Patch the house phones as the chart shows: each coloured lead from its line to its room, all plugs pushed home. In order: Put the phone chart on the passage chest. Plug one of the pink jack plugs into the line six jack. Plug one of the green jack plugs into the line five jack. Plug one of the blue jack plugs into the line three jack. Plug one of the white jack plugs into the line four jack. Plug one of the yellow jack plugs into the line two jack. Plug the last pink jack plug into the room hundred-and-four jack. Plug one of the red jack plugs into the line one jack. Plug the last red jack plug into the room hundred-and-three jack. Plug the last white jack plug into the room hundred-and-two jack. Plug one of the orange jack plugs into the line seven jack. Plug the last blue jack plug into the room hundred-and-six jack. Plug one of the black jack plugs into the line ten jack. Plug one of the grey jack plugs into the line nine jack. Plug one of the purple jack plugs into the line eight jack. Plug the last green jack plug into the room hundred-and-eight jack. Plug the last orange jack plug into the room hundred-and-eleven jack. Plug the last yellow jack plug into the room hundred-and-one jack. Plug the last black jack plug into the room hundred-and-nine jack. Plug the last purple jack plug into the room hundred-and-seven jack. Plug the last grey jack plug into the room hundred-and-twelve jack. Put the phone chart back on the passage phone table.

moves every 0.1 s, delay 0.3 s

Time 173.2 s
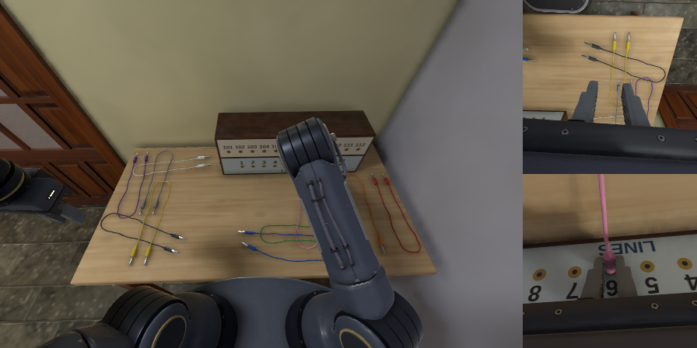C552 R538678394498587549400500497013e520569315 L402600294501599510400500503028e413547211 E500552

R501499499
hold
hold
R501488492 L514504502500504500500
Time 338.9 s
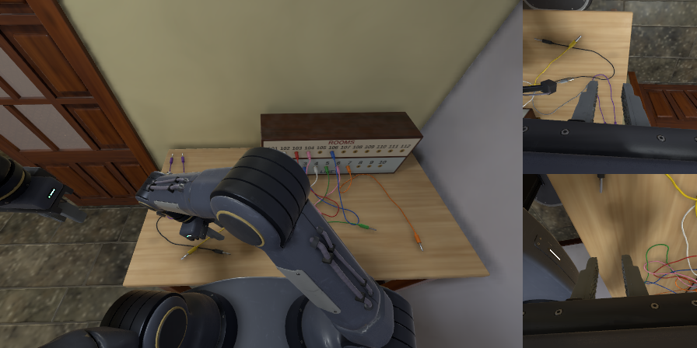C552 R467653308549587495511500599029e493560281 L402600295501599510400500504028e420543213 E500552

R491512501
hold
hold
R501499499500500501500
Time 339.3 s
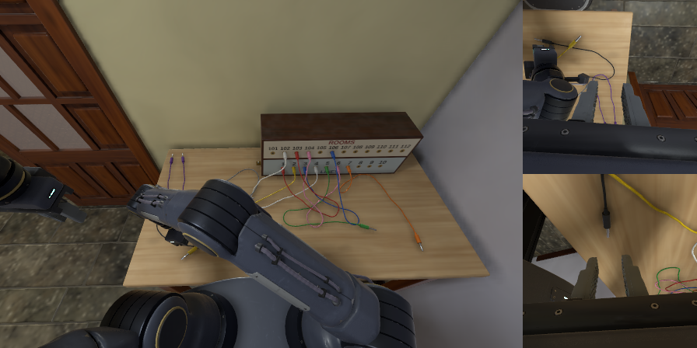C552 R456666309550586491518500598029e484572282 L402600295501599510400501504028e420543213 E500552

hold
hold
hold
hold
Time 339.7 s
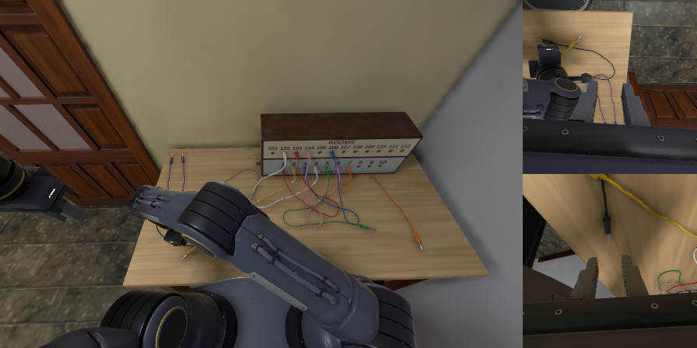C552 R455667309549586491519500598029e483573282 L402600295501599510400501504028e420543213 E500552

R503500500
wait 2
R501499499
hold
R501500499
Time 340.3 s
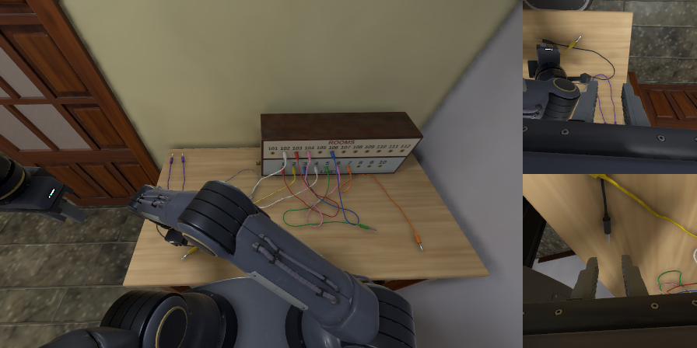C552 R456667309549587491519500598029e484573282 L402600295501599510400501504028e420543213 E500552

R505509498
R510520496500501500500e493507494
R514531495e491511493
R514537495500501500500e489515494
R512535496e489516494
R509529498e490516495
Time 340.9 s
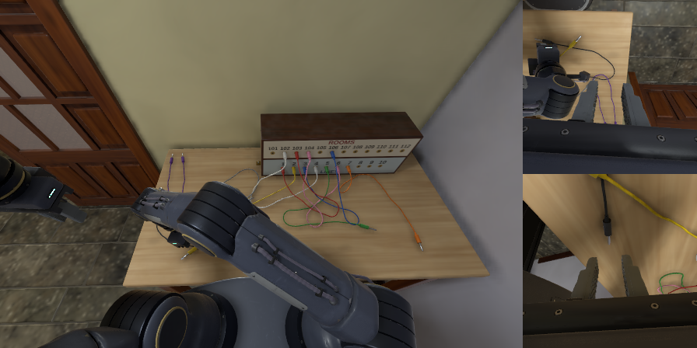C552 R457671308549587490519500598029e483574281 L402600295501599510400501504028e420543213 E500552

R504523499
R502521499
R501513499
hold
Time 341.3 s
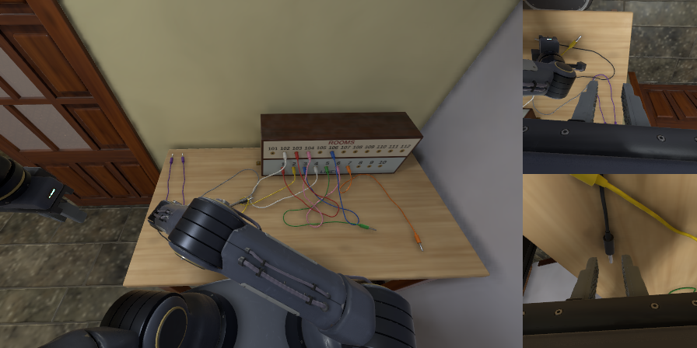C552 R462686307549586490520500598029e478582279 L402600295501599510400501504028e420543213 E500552

hold
R500499499500501500472
hold
hold
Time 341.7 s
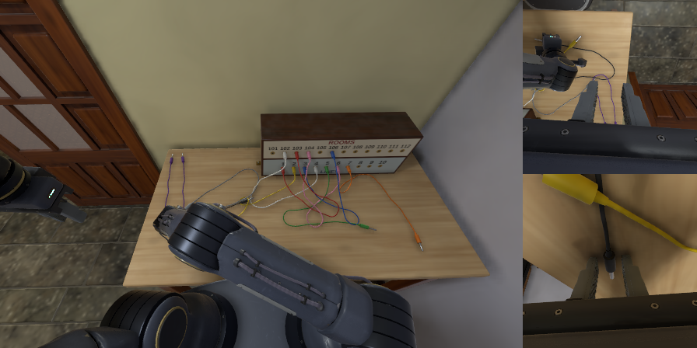C552 R462691307549586490520500598029e477584279 L402600295501599510400501504028e420543213 E500552

hold
hold
hold
hold
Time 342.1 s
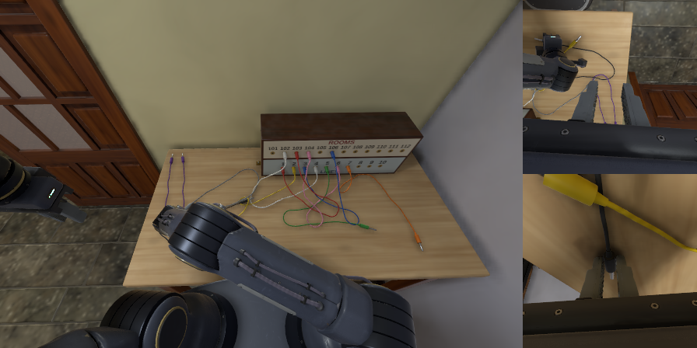C552 R462691307549586489521500598013e477584280 L402600295501599510400501504028e420543213 E500552

hold
hold
hold
R501485500
R503471500501499501500
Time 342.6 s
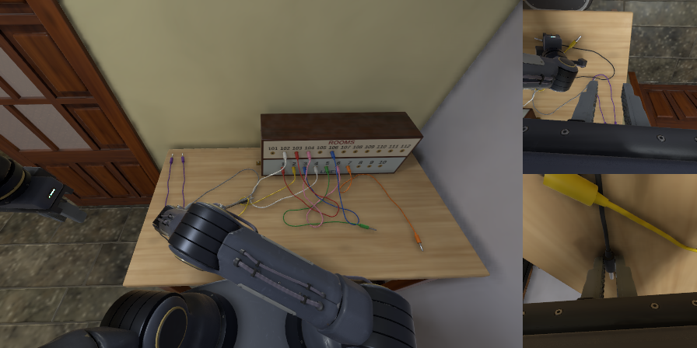C552 R462691307549586489521500598013e477584280 L402600295501599510400501504028e420543213 E500552

R510461503501497501500
R522463507500494500500
R539475515500489499500
R554488521500484499500
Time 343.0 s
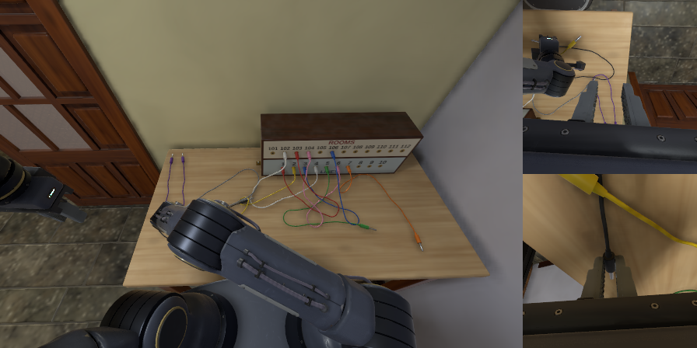C552 R463683307548587490520500598013e478580279 L402600295501599510400501504028e420543213 E500552

R562495524500482499500
R563496525500481500500
R561497524500481500500e524478509
R563497524500481500500
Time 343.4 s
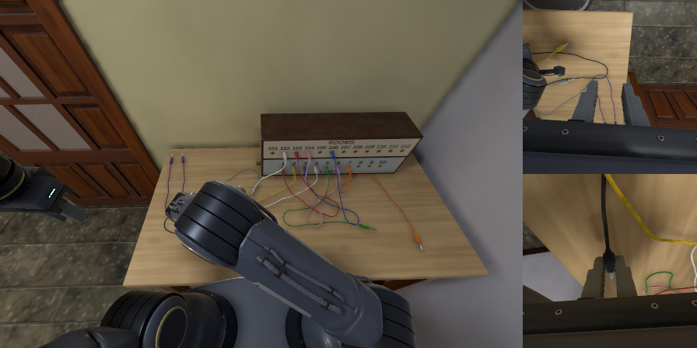C552 R483674315550587500499500600013e488564278 L402600295501599510400501504028e420543213 E500552

R562497524500481500500
R562497524501481500500
R562497524501481500500
R562497523501482500500
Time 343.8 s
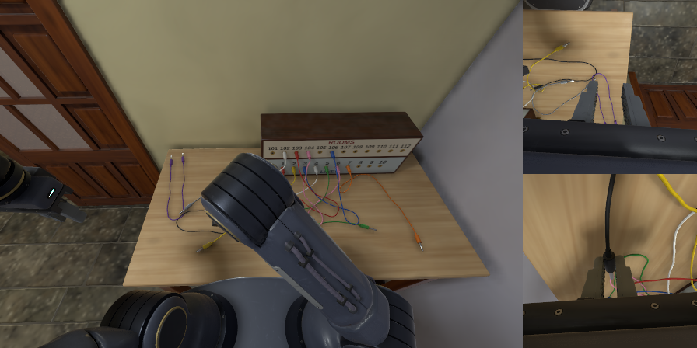C552 R505674324548587512476500597013e496557281 L402600295501599510400501504028e420543213 E500552

R562497524500482499500
R561497524500482499500
R562497524501481500500
R561497523501481500500
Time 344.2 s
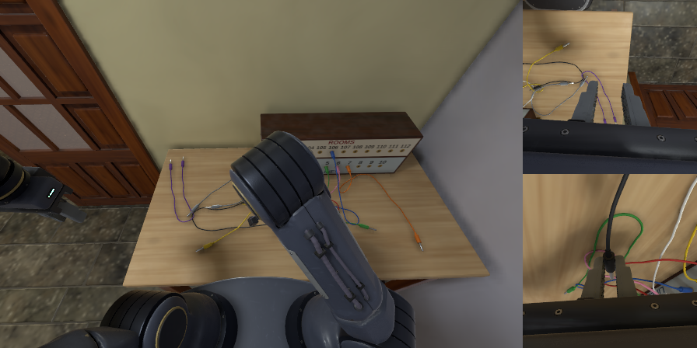C552 R530673334543587524452500587013e504552285 L402600295501599510400501504028e420543213 E500552

R561497523501482500500
R562497524500482500500e515514530
R561497524500482500500e519516533
R562497523500481499500e529516535
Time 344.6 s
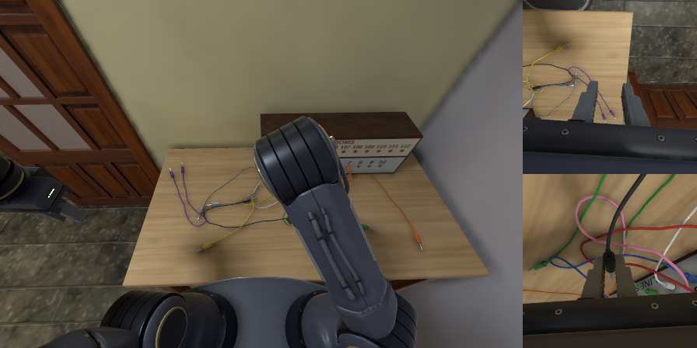C552 R558672346534587536427500569013e513553296 L402600295501599510400501504028e420543213 E500552

R560496524501481499500e540513533
R561496524501481500500e550512530
R561496523501481500500e555512526
R560497522501482500500e556515522
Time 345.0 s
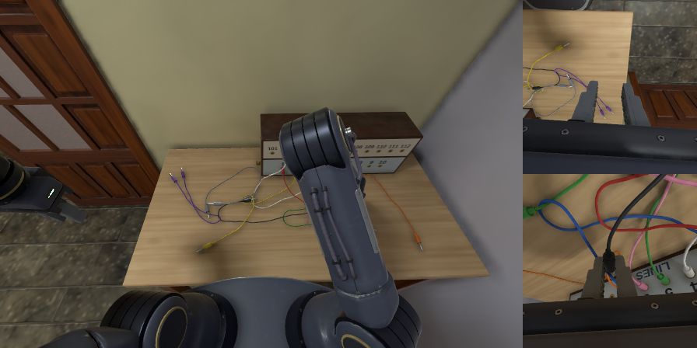C552 R580671354525587543414500550013e520557306 L402600295501599510400501504028e420543213 E500552

R560497522501482500500e555518519
R561497522501482500500e555523516
R560497521500482500500e554526513
R554500521500484500500e549530511
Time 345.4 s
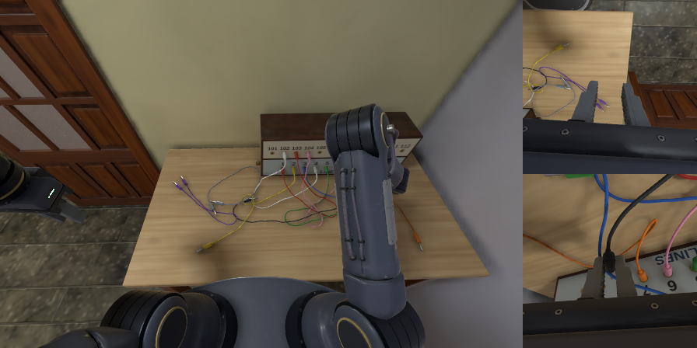C552 R604670364513587548403500526013e542563317 L402600295501599510400501504028e420543213 E500552

R539507522501488500500
R523515523501493500500
R510518522501497499500
R504518518
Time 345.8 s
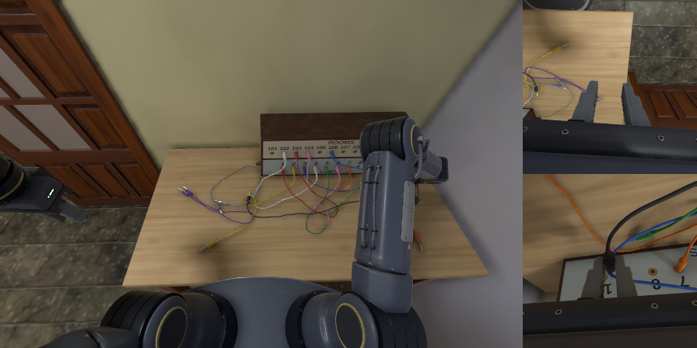C552 R628671375499587549400499499013e567577324 L402600295501599510400501504028e420543213 E500552

R499512512
hold
hold
hold
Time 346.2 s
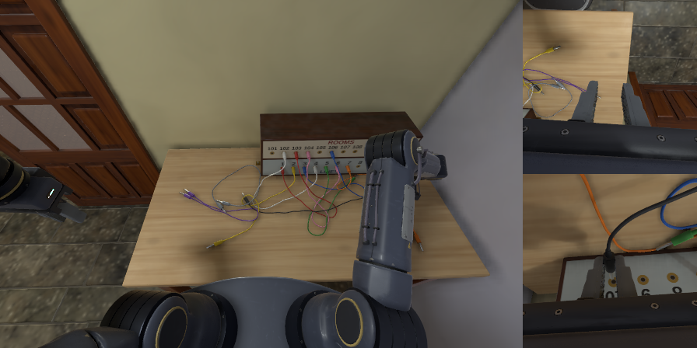C552 R631678382498587550400500496013e571584326 L402600295501599510400501504028e419543212 E500552

hold
hold
hold
R499499499
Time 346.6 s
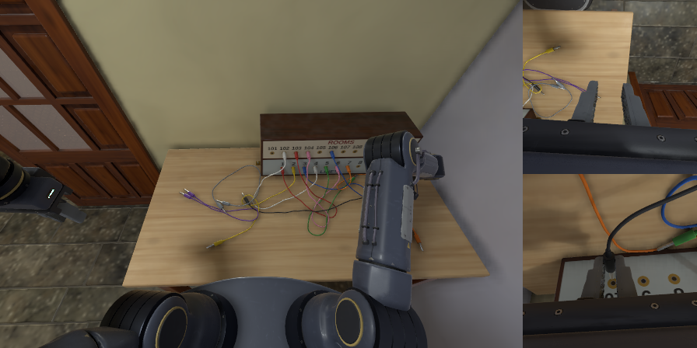C552 R631678382498587550400500497013e571585327 L402600295501599510400501504028e420543212 E500552

hold
hold
hold
hold
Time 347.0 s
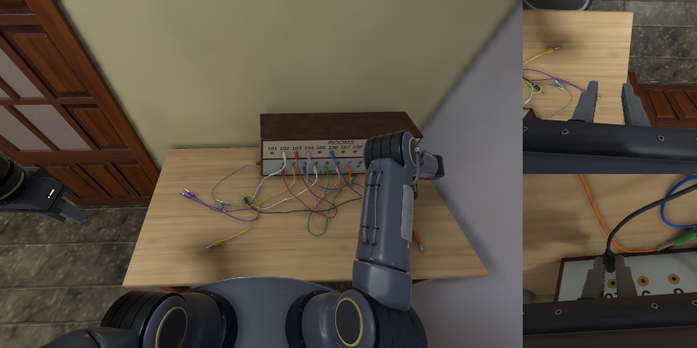C552 R630678382498587550400500497013e571585327 L402600295501599510400500504028e420543212 E500552

hold
R500498503
R500497506
R500497507
